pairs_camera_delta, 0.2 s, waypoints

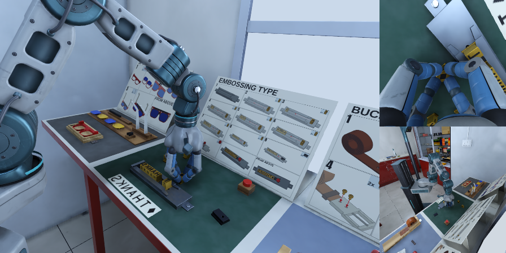R -22 140 645, -7 92 38, -76 -29 58, 11, tips 0 -14 157, 17 0 157, 0 16 157, -17 0 157. Base. Camera 401, 7 -92 -38

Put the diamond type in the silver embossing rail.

position x=+1 y=-12 z=-10 grip=-11 thumb thumb_x=+0 thumb_y=+8 thumb_z=-4 index index_x=-12 index_y=+0 index_z=-6 middle middle_x=+0 middle_y=-11 middle_z=-6 ring ring_x=+11 ring_y=+0 ring_z=-6 | base forward=+0 left=+0 turn_left=+0.0
